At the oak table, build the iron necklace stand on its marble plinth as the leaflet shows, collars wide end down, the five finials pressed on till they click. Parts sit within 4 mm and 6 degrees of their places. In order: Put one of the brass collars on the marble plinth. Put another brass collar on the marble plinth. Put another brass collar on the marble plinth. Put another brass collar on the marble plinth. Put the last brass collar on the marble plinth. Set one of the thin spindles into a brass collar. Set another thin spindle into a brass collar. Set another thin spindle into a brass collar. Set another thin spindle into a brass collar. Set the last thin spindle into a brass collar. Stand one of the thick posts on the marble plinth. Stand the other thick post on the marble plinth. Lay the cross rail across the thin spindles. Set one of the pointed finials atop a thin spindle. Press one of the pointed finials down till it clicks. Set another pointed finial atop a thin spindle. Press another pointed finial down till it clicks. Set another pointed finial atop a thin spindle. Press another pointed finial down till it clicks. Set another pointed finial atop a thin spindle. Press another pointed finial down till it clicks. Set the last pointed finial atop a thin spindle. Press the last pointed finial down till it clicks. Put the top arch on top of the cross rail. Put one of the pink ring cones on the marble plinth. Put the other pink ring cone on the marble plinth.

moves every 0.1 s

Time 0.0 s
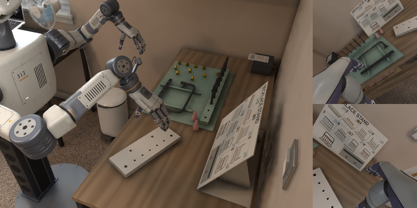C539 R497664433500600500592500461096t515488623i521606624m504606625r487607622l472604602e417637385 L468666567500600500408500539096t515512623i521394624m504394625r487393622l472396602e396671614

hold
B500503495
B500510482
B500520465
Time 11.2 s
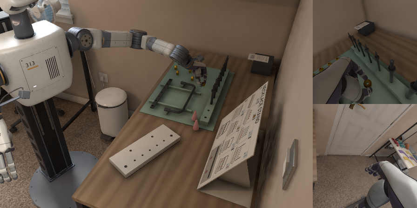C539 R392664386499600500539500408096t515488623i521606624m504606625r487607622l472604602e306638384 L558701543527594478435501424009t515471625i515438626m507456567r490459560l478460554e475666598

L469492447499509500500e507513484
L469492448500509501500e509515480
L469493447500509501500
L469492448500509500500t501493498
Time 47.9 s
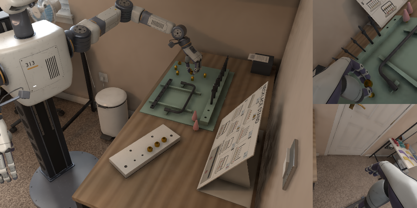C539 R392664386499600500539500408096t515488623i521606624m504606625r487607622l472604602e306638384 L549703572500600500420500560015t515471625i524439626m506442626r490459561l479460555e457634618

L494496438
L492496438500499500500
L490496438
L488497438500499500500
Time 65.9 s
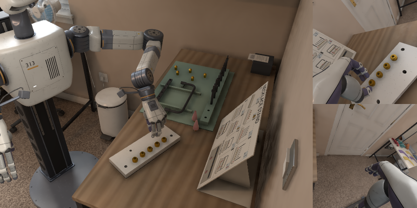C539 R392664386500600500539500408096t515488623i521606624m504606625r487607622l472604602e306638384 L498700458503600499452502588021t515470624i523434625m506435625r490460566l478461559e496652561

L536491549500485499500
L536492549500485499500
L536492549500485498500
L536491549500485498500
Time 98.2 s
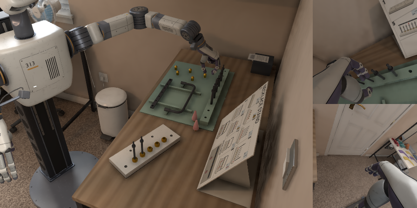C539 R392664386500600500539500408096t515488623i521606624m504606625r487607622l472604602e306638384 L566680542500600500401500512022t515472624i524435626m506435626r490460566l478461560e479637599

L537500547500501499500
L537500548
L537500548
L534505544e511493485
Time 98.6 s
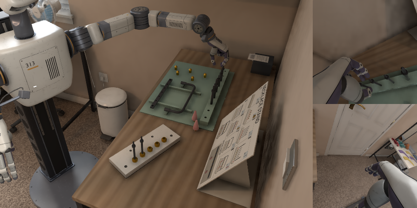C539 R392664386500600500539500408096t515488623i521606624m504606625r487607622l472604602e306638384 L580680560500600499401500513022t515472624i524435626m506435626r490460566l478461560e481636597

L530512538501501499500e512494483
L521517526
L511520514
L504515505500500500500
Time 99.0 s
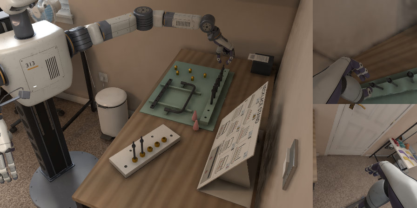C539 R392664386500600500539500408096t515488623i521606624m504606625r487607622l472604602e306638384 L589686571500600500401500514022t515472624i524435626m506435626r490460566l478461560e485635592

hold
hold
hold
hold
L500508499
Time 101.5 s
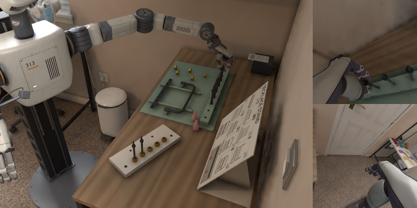C539 R392664386500600500539500408096t515488623i521606624m504606625r487607622l472604602e306638384 L589695571500600500401500514008t515466625i524444626m507443626r490460562l479460555e485637591

L500478500
L500465500
L499459499
L497449497
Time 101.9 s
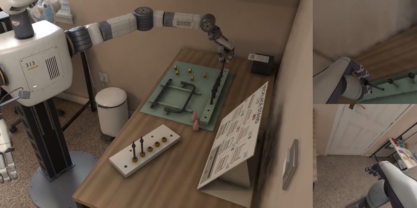C539 R392664386500600500539500408096t515488623i521606624m504606625r487607622l472604602e306638384 L589682571500600500401500514008t515466625i524444626m507443626r490459561l478460555e485635591

L495442493e499484499
L490440486e498482500
L484442479500499500500
L477452470
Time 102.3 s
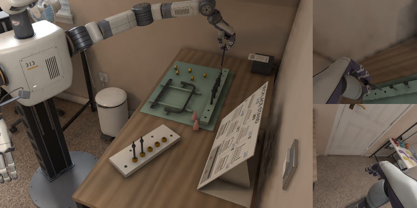C539 R392664386500600500539500408096t515488623i521606624m504606625r487607622l472604602e306638384 L585660565501600500401501513008t515466625i524444626m507443626r490459561l478460555e484630592

L472462463
L467476456501499501500
L463486452
L462498450500499501500
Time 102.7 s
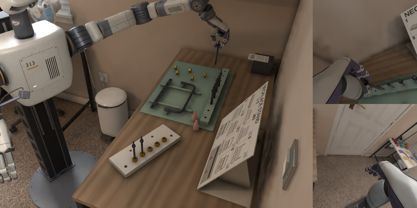C539 R392664386499600500539500408096t515488623i521606624m504606625r487607622l472604602e306638384 L572651548501600501401500512008t515466625i524444626m507443626r490459561l478460555e482629594

L461505449
L462511450e500500500
L462514450500499501500e501495497
L462514450
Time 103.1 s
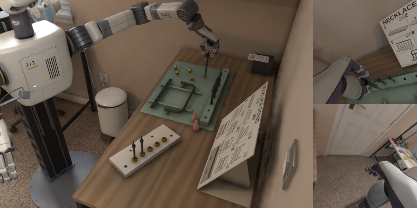C539 R392664386499600500539500408096t515488623i521606624m504606625r487607622l472604602e306638384 L557655529501600500401500510008t515466625i524444626m507443626r490459561l478460555e482629594

L462514450
L462514450500499501500
L463514450
L463514451500499500500
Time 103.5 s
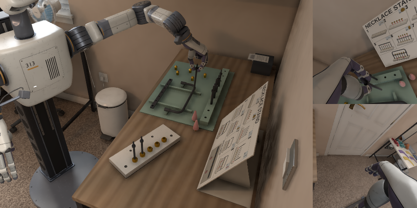C539 R392664386499600500539500408096t515488623i521606624m504606625r487607622l472604602e306638384 L543660510500600501400500509008t515466625i524444626m507443626r490459561l478460555e485626589

L462513451e511485474
L462513451499499500500e511483471
L463513451e512483464
L463514451500499501500e512484460
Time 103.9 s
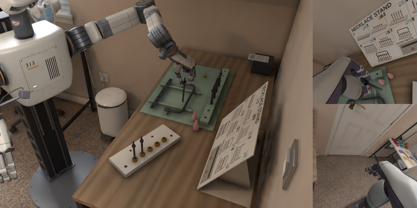C539 R392664386500600500539500408096t515488623i521606624m504606625r487607622l472604602e306638384 L528665491501600500400501508008t515466625i524444626m507443626r490459561l478460555e489620578

L463514451e511485456
L462513451500499501500e510487452
L462513451e508489449
L462513450500499500500e506491446
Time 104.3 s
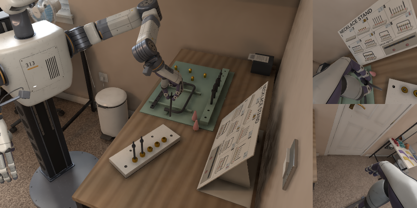C539 R392664386499600500539500408096t515488623i521606624m504606625r487607622l472604602e306638384 L514670472500600500400500507008t515466625i524444626m507443626r490459561l478460555e493615560

L463514450500499500500e502491442
L463513450e499494442
L463514452e496497443
L467518458499499500500e495502448
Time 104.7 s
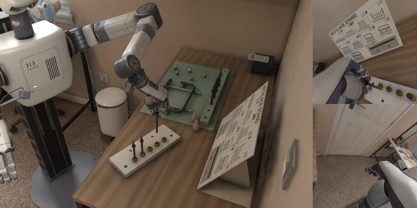C539 R392664386499600500539500408096t515488623i521606624m504606625r487607622l472604602e306638384 L499676453500600500400500506008t515466625i524444626m507443626r490459561l478460555e493613537

L473523465
L483525478
L492522489
L498513498
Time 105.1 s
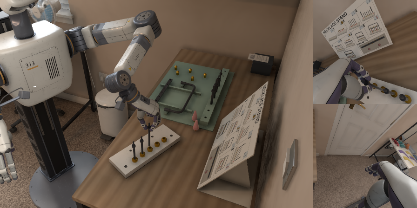C539 R392664386500600500539500408096t515488623i521606624m504606625r487607622l472604602e306638384 L493685445500600500400500505008t515466625i524444626m507443626r490459561l478460555e492616524

L500505500
L500500500500500500500
L500500500
hold
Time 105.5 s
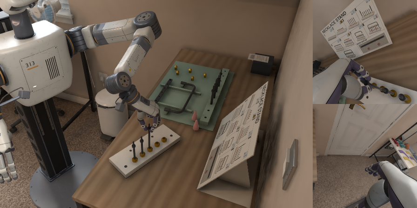C539 R392664386500600500539500408096t515488623i521606624m504606625r487607622l472604602e306638384 L493685445500600500400500505008t515466625i524444626m507443626r490459561l478460555e492617524

L501501500
L502502500
L502504500
L501505500
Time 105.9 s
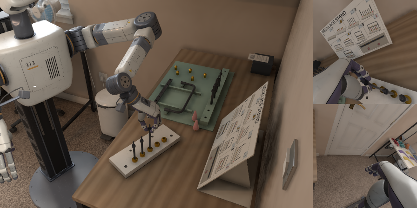C539 R392664386500600500539500408096t515488623i521606624m504606625r487607622l472604602e306638384 L494687445500600500400500505008t515466625i524444626m507443626r490459561l478460555e492617524

L501506500
L500506500
L500506500
L500506500
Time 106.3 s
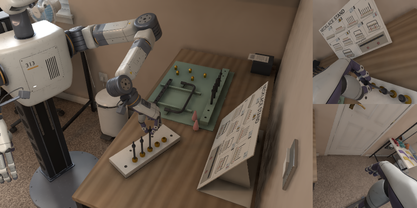C539 R392664386500600500539500408096t515488623i521606624m504606625r487607622l472604602e306638384 L494689445500600500400500505008t515466625i524444626m507443626r490459561l478460555e493619524

L500507500
L500506500
L499506500
L499506500
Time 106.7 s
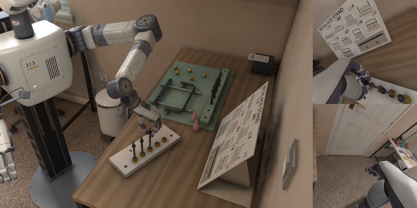C539 R392664386500600500539500408096t515488623i521606624m504606625r487607622l472604602e306638384 L494691445500600500400500505008t515466625i524444626m507443626r490459561l478460555e493620523

L499506500
L499506500e499499498
L499506500
L499506500
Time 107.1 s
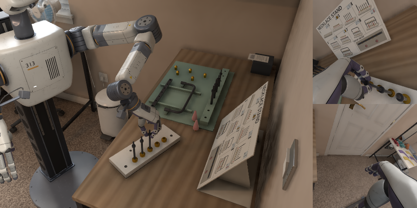C539 R392664386500600500539500408096t515488623i521606624m504606625r487607622l472604602e306638384 L494694445500600500400500505008t515466625i524444626m507443626r490459561l478460555e493620522

L499506500
L499506500
L500505500
L500502500
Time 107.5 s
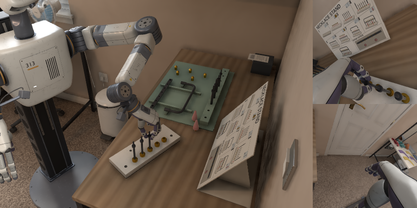C539 R392664386500600500539500408096t515488623i521606624m504606625r487607622l472604602e306638384 L493696445500600500400500505008t515466625i524444626m507443626r490459561l478460555e493621522

hold
hold
L500500500
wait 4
Lt501497499i500501499m500502499
Lt500499500i500501500m500501500
Lt500502500i500498500m500498500
Lt500504500i500496500m500495500
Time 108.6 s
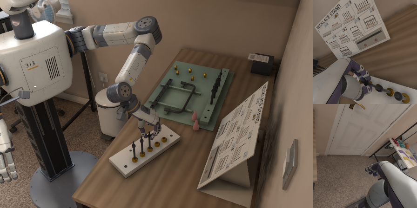C539 R392664386500600500539500408096t515488623i521606624m504606625r487607622l472604602e306638384 L493696445500600500400500505011t516468625i524443626m507441626r490459561l478460555e493621522

Lt500507499i501490500m500491499r500500501l500500501
Lt500505500i500492500m500493500r500500502l500501502
Lt499501500m500497500r500501503l501502503
Li499499500r500501503l501501503
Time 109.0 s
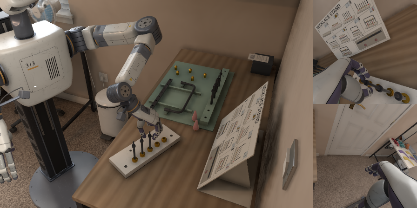C539 R392664386500600500539500408096t515488623i521606624m504606625r487607622l472604602e306638384 L493696445500600500400500505023t515473625i524435626m507434626r490460564l479461557e493621522

L500494500r500500502
L500484500r500500502
L505474507l500500501
R500500500 L514469518
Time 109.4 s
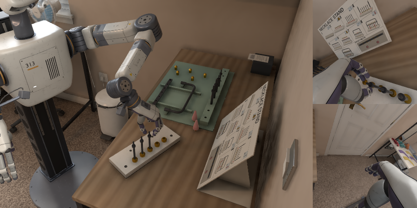C539 R392664386500600500539500408096t515488623i521606624m504606625r487607622l472604602e306638384 L494689447500600500400500505022t515472625i523435626m507435626r490460566l479461559e493619524

L525472531
L533483541500501500500e506494551
L538492547e505499557
L539496549500502500500e502503558
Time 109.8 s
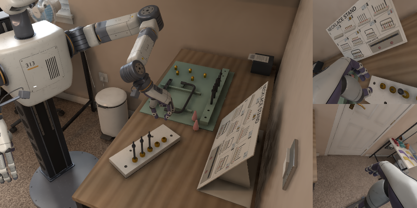C539 R392664386500600500539500408096t515488623i521606624m504606625r487607622l472604602e306638384 L507683462500600500400500506022t515472625i523435626m507435626r490460566l479461559e495617542

L539496549
L539496549
L539496549500501500500
L538497548e491511549
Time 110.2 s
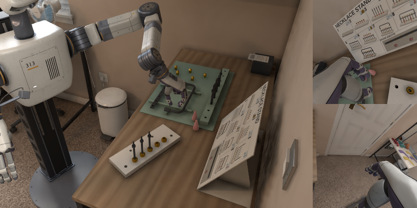C539 R392664386500600500539500408096t515488623i521606624m504606625r487607622l472604602e306638384 L522681481500600500400500508022t515472625i523435626m507435626r490460566l479461559e494621564

L538497549501501500500
L538496548
L538496548500501500500
L539496548
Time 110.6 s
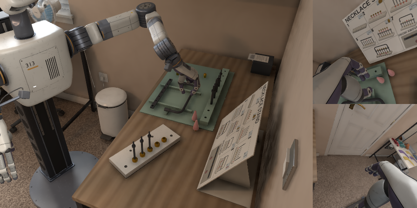C539 R392664386500600500539500408096t515488623i521606624m504606625r487607622l472604602e306638384 L537680499499600500400499509022t515472625i523435626m507435626r490460566l479461559e489626580

L539496548500501499500
L539496549500501499500e486511527
L539496549
L539496549500501500500
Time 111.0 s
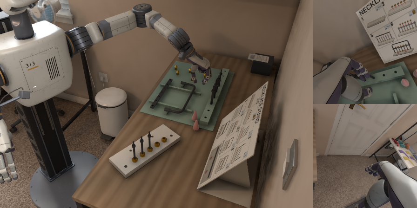C539 R392664386500600500539500408096t515488623i521606624m504606625r487607622l472604602e306638384 L552678518500600500400500510022t515472625i523435626m507435626r490460566l479461559e484631591

L539496548
L539497548500501500500
L539496548500501499500
L538496549500501499500
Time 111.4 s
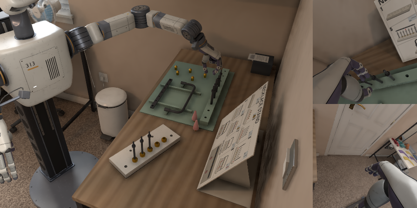C539 R392664386500600500539500408096t515488623i521606624m504606625r487607622l472604602e306638384 L567677536500600500401500512022t515472625i523435626m507435626r490460566l479461559e481634596

L538497548500501499500
L538499549500501500500e502495496
L535508543
L528520534501501499500
